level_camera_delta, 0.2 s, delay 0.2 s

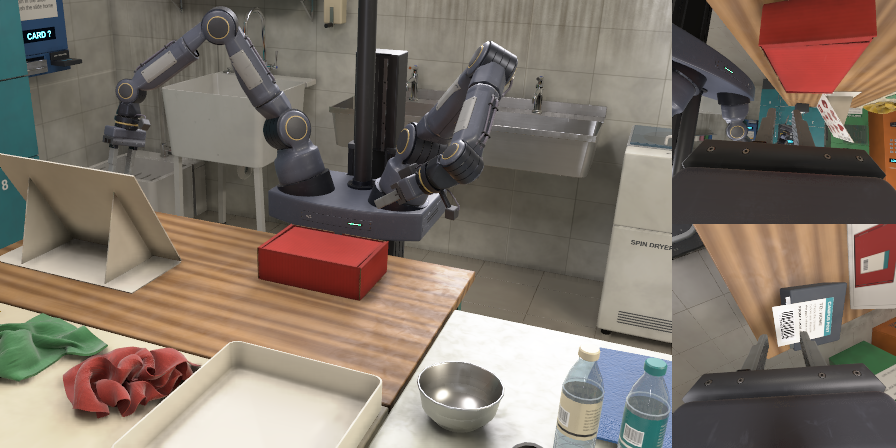R -601 623 1994, -17 96 -21, -60 -27 -76, 45. L 119 551 1563, -65 56 51, -61 0 -79, 23. Base. Camera 751, 1 36 93, 100 -2 0

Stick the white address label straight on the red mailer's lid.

R496526492500499500500 L500500500500500500500 B500500500
